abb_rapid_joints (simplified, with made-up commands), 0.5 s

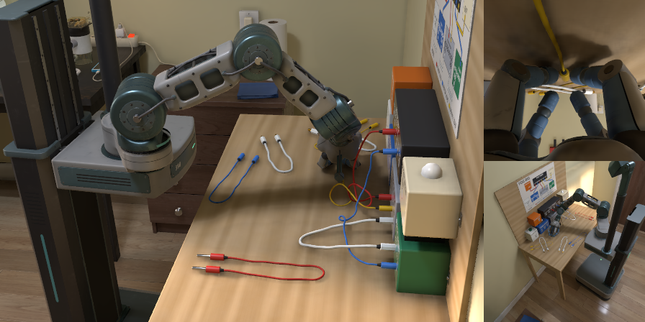R joints 55 -71 60 84 -49 18 -102, 527 232 807, -9 73 -68, -76 39 51, 29, tips 0 -23 157, 23 0 157, 0 25 158, -24 0 157. Torso joints 559. Base. Camera 676 -1212 1551, -24 85 -47, 97 25 -5
MoveAbsJ [54.6,-71.2,59.5,84.1,-49.3,17.5,-101.8], v10, fine, tool0;
g_MoveTo 29.0;
Set_thumb [0.0,-23.4,156.8];
Set_index [22.9,0.0,156.9];
Set_middle [0.0,24.6,157.5];
Set_ring [-24.3,0.0,157.3];
Set_torso [559.1];
Set_base [0.0,0.0,0.0];

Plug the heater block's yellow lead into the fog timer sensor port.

MoveAbsJ [54.2,-70.9,60.8,83.8,-48.9,17.0,-102.5], v20, fine, tool0;
g_MoveTo 0.0;
Set_thumb [0.0,8.2,136.9];
Set_index [-22.5,0.0,122.7];
Set_middle [0.0,-21.7,123.5];
Set_ring [21.4,0.0,124.3];
